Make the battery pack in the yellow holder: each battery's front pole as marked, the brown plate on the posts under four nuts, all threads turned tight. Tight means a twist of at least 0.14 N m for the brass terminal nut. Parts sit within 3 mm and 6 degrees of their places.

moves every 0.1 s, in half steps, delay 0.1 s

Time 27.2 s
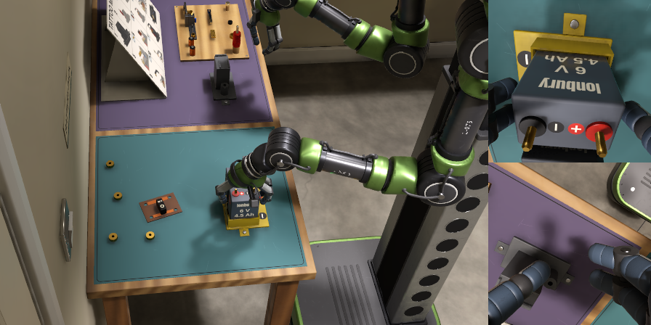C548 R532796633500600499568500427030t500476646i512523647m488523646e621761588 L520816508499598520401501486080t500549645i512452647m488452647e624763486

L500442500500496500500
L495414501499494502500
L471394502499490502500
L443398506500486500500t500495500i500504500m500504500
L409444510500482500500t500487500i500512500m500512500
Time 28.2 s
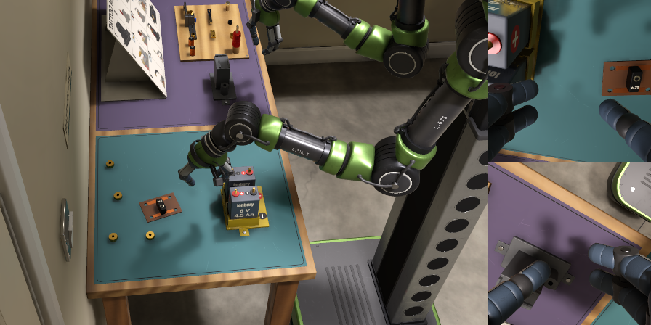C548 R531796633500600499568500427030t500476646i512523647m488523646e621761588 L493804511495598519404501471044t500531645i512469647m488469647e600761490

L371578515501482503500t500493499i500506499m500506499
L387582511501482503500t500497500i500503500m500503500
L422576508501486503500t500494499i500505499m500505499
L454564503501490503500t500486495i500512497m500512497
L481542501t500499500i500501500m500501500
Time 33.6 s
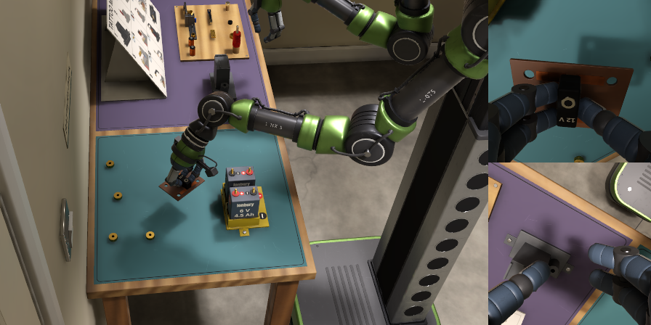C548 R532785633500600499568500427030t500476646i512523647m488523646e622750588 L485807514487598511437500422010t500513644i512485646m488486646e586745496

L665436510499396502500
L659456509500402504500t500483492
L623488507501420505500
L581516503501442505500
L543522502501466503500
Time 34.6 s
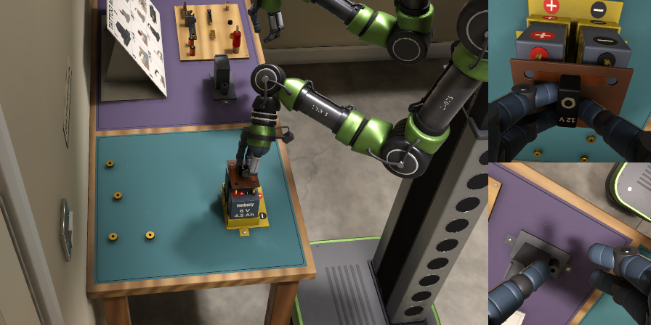C548 R532785633500600499568500427030t500476646i512523647m488523646e621750588 L520798516478598497514500401010t500513644i512485646m488486646e605751494

hold
hold
L501504498505500499500
L502510497510500499500
L502516497
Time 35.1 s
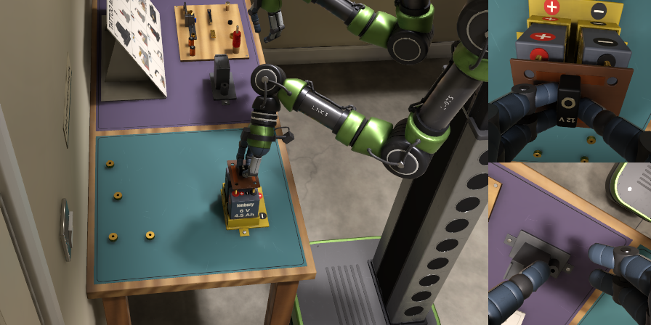C548 R532785633500600499568500427030t500476646i512523647m488523646e621750588 L520799516479598499514502401010t500513644i512485646m488486646e606751494

L502520497
L501522498
L503524499
L503522499
L503522499
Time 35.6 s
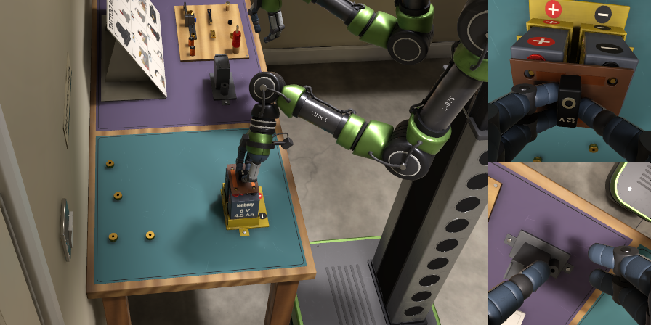C548 R532785633500600499568500427030t500476646i512523647m488523646e621750588 L520803516479598501514504401010t500513644i512485646m488486646e606751493

L503518499
L503512499
hold
hold
hold
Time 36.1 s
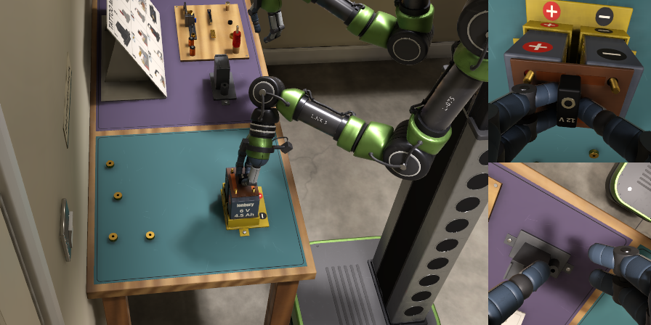C548 R532785633500600499568500427030t500476646i512523647m488523646e621750588 L520806516479598501514504401010t500513644i512485646m488486646e606751493

L503502499t500491497i500508498m500509497
Lt500501500i500501500m500501500
Lt500502500i500499500m500499500
L501502498t500502500i500497500m500497500
R501498498 L501502498t500503500i500496500m500496500
Lt500503500i500495501m500496500
Lt500503500i500495501
Lt500503500i500495501
Li500494501
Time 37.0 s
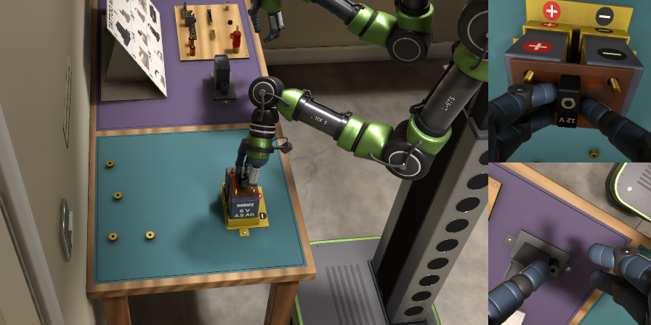C548 R532785633500600499568500427030t500476646i512523647m488523646e621750588 L520806516479598501514504401019t500518645i512483645m488481647e606751493

Lt500502500
R500496493500496500500 L503494499i500495501
R494488478500492500500 L503484499
R485474450500482500500 L488470493498508499500t500499500
R474458418500470500500 L460456481495522497500t500500501i500501500m500499500
R465444389500460500500 L425452466492538493500t500503501i500501500m500497500
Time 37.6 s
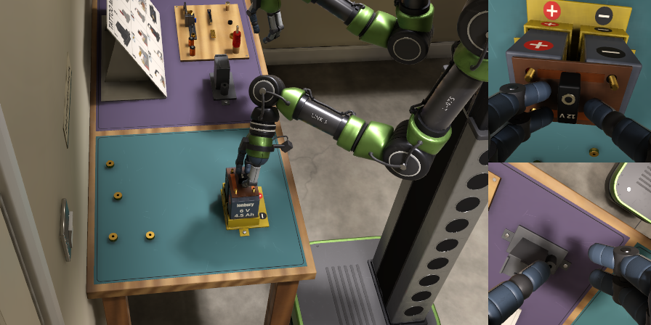C548 R530782628500600500572500431030t500476646i512523647m488523646e622750590 L519803515479598501512504401024t500520645i512476646m488480647e605751493

R457436371500454500500 L390460450489552491500
R455432363500450500500 L367470439485562489500t500503500
R456432361500450500500 L355476432486566488500t500502500
R463440377500456500500 L351480430486570488500
R473452403498466499500 L349482429488570489500
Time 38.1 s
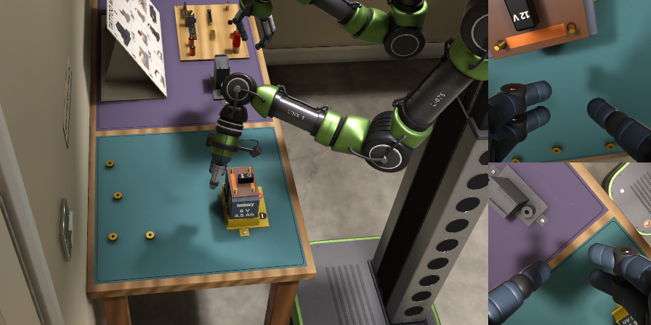C548 R521770604500600501590500456030t500476646i512523647m488523646e614751596 L496797506487599500475497403029t500523645i512477646m488477647e588746496

R484468435498476499500 L353486431490570490500
L356490433492568491500
L378496443493560492500
R501496494 L409504457494546494500
L444508472498530496500
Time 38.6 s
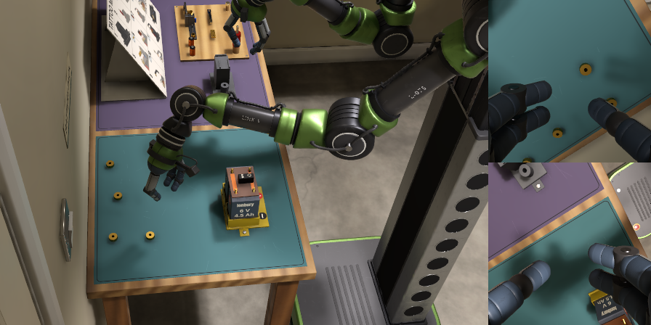C548 R518765593500600500595500469030t500476646i512523647m488523646e610752596 L471795494495600498437496422029t500524645i512477646m488477647e570737494

R503498499
L490502494
hold
hold
hold
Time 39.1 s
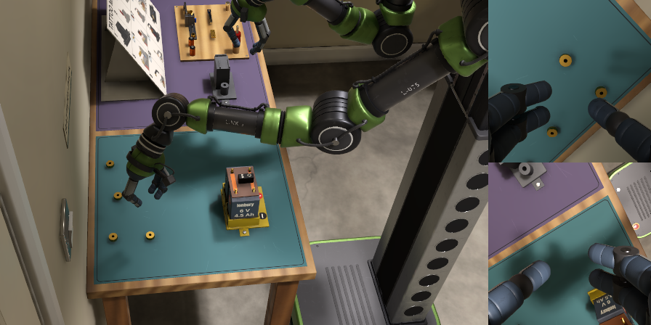C548 R518765593500600500595500469030t500476646i512523647m488523646e609752596 L463797490497600498428496431029t500524645i512477646m488477647e563733493

hold
hold
hold
hold
R503498502
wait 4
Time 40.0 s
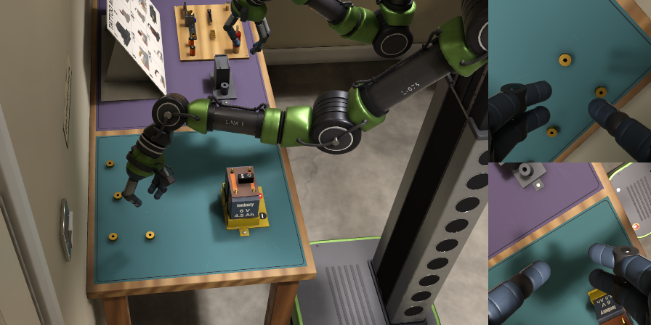C548 R518765593500600500595500469030t500476646i512523647m488523646e609752596 L463797490497600498428496431029t500524645i512477646m488477647e563733493

R503502499 L503502499
R503512499e497514501 L503512499e497512501
R503528499e496530500 L503528499e497528501
R501546498e497546501 L503546499e497544501
R501562498e502554501 L502562501e496550500
R501566498e502556501 L502564501e496554500
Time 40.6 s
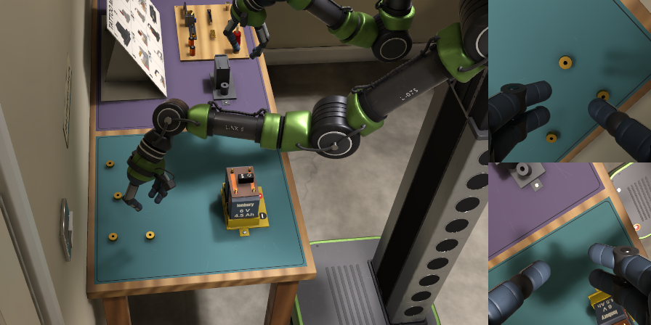C548 R518770593500600500595500469030t500476646i512523647m488523646e610755596 L463802490497600498428496431029t500524645i512477646m488477647e563736493

R503564499e503558499 L502564501e497554501
R503560499e500558500 L503558499e497556501
R503556499e497558501 L503554499e497556501
R503556499e496558500 L503554499e497556501
R503554499e496558500 L503554499e497556501
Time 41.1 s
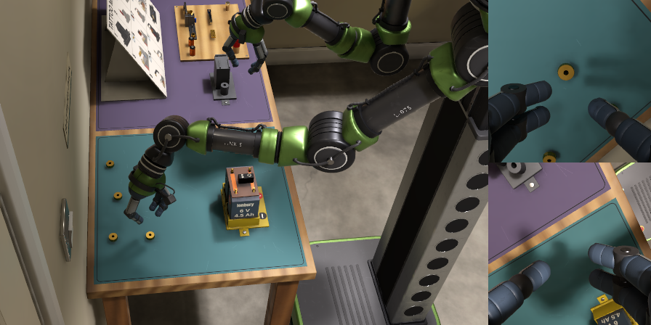C548 R518783593500600500595500469030t500476646i512523647m488523646e610766596 L463814490497600498428496431029t500524645i512477646m488477647e563748493

R502556501e497558501 L503556499e497556501
R502554501e496558500 L503556499e497556501
R503548499e493558500 L503548499e497556501
R503534499e489550498 L503534499e498548499
hold
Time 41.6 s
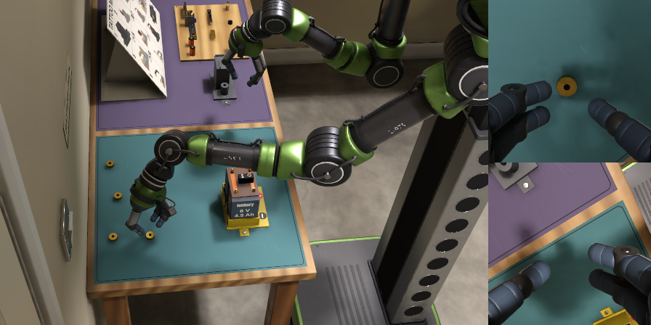C548 R518793593500600500595500469030t500476646i512523647m488523646e610778596 L463825490497600498428496431029t500524645i512477646m488477647e563759493

hold
hold
hold
L503508499
L501518498497502501500
L501530498
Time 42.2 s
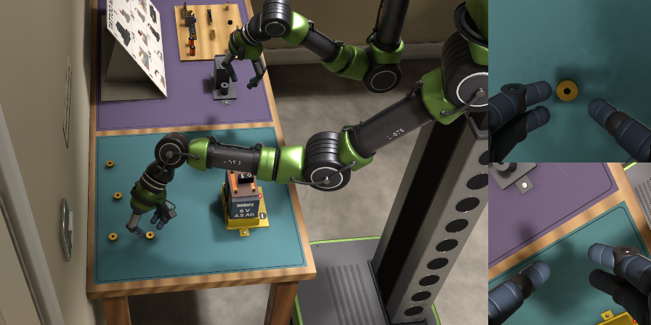C548 R518795593500600500595500469030t500476646i512523647m488523646e609782596 L463827490497600498428496431029t500524645i512477646m488477647e563763493

L501538498
L503534499
L503526499500500500500
L503516499
hold
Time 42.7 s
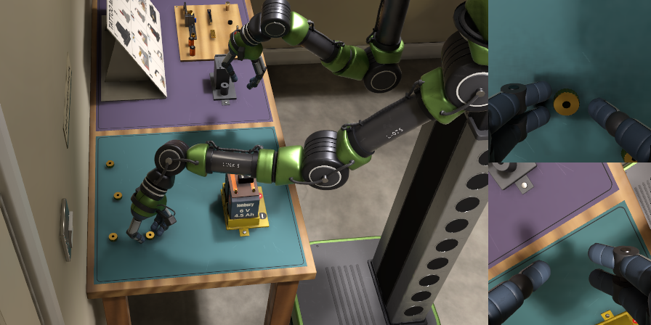C548 R518795593500600500595500469030t500476646i512523647m488523646e609782596 L463833490497600497427495432029t500524645i512477646m488477647e562762493

hold
Lt500496500i500503500m500504500
Lt500495500i500504500m500505500
Lt500495500i500504500
Lt500495500i500504500m500504500
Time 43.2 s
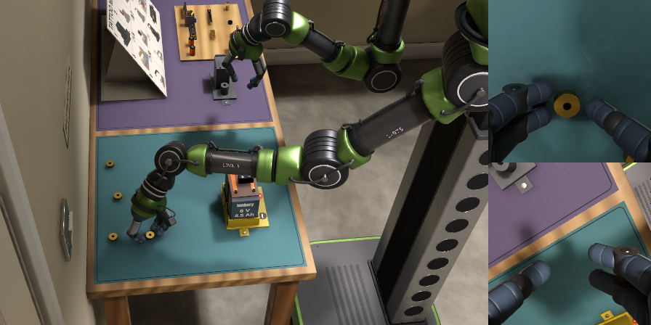C548 R518795593500600500595500469030t500476646i512523647m488523646e609782596 L463834490497600497427496432025t500521645i512479646m488479646e562762493

Lt500496500i500504500m500504500
Li500504500m500504500
Lt500499499i500499500m500499500
Lt500496498i500502499m500501499
Lt500493497i500505499m500503499
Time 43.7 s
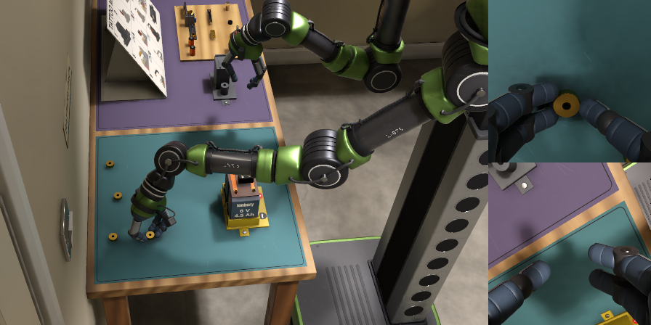C548 R518795593500600500595500469030t500476646i512523647m488523646e609782596 L463834490497600497427496432016t500516645i512483646m488484646e562762493

Lt500491497i500507498m500505498
hold
Lt500494498i500508498m500505499
hold
hold
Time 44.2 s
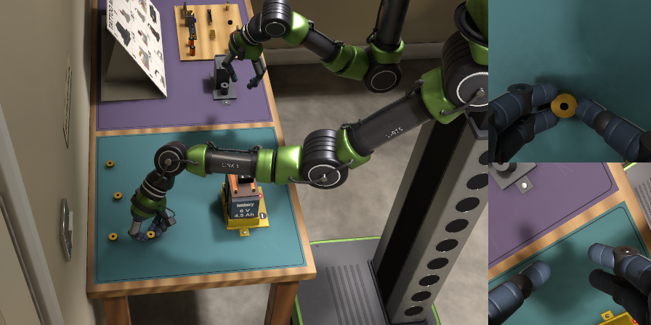C548 R518795593500600500595500469030t500476646i512523647m488523646e609782596 L463834490497600497427496431012t500513644i512483646m488485645e562762494

L505490499
L511476504500496500500
L535450520500490500500
L562428541502482501500
L590414559503476499500
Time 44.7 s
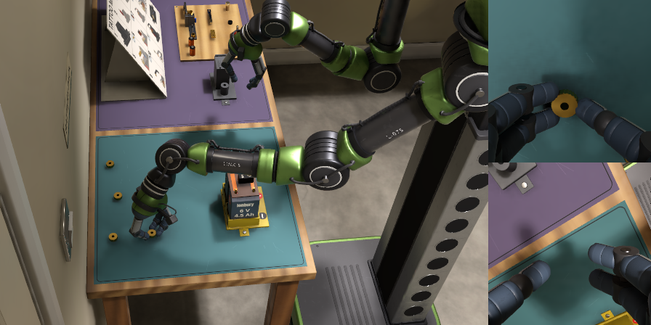C548 R518795593500600500595500469030t500476646i512523647m488523646e609782596 L464831491497600497429496430012t500513644i512483646m488485646e564763494

L609408570503472499500
L620408576504470498500
L624410581502470497500
L626412582503468495500
L626414582502470497500
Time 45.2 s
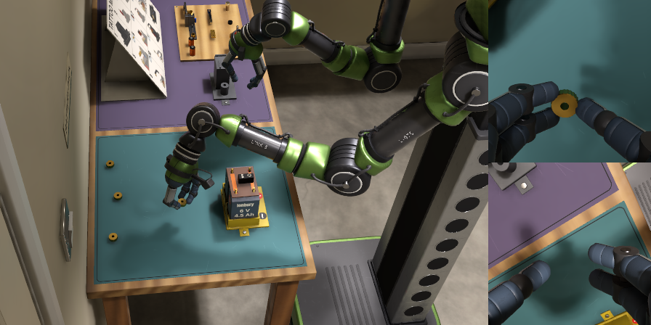C548 R518795593500600500595500469030t500476646i512523647m488523646e609782596 L484814504497600498442497418012t500513644i512483646m488485646e579772497

L627418580503472499500
L620428576503476502500
L598454562504482505500
L570480543503490506500
L542496524
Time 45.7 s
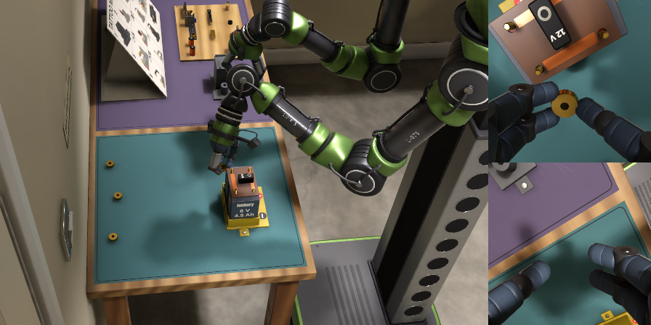C548 R518795593500600500595500469030t500476646i512523647m488523646e609782596 L507799520496600499458498409012t500513644i512483646m488485646e589776501

hold
hold
hold
hold
hold
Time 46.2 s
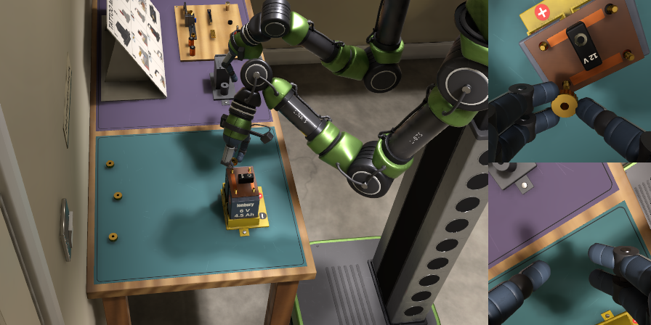C548 R518795593500600500595500469030t500476646i512523647m488523646e609782596 L512799523494600500459498409012t500513644i512483646m488485646e593777501

hold
L501504498500496496500
L500508496502492492500
L499514497501492491500t500495499i500509497
L499518497500492493500
L501522498
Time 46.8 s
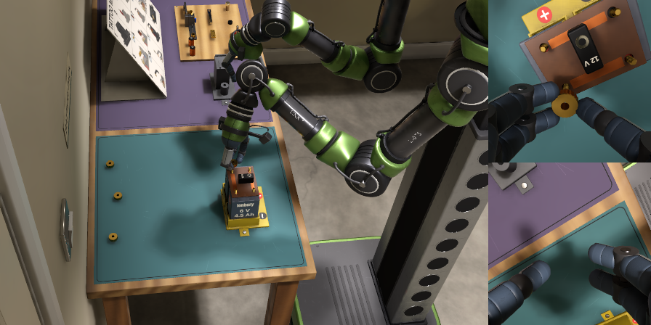C548 R518795593500600500595500469030t500476646i512523647m488523646e609782596 L512800523498600500462499407012t500514645i512483646m488485646e591776501

L503524499500496496500
L503522499
L503518499
L503514499
L503510499500508500500
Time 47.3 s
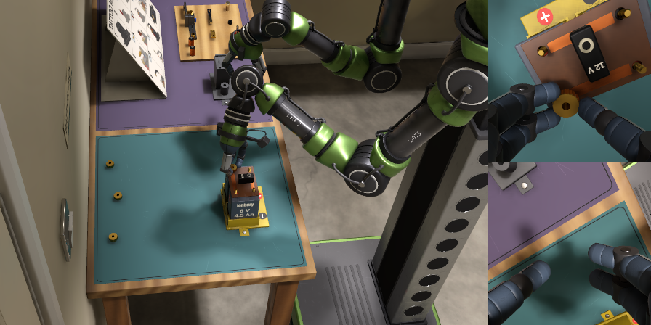C548 R518795593500600500595500469030t500476646i512523647m488523646e609782596 L512805523500600500465500406013t500514645i512484646m488486646e591776501

L502506501500548500500
L502504501502592501500
L502500501502626501500
L503500502501642503500
L503500502501642503500
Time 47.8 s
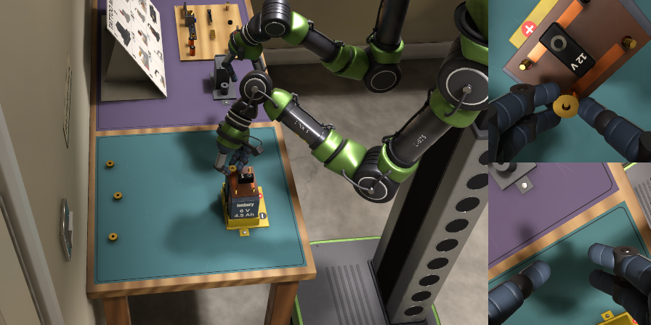C548 R518795593500600500595500469030t500476646i512523647m488523646e609782596 L512806523501600501425501433012t500515645i512484646m488486646e596778498

L502500501501632503500
L500500500500594504500t500493497i500506498m500502499
hold
L501500498501522503500
hold
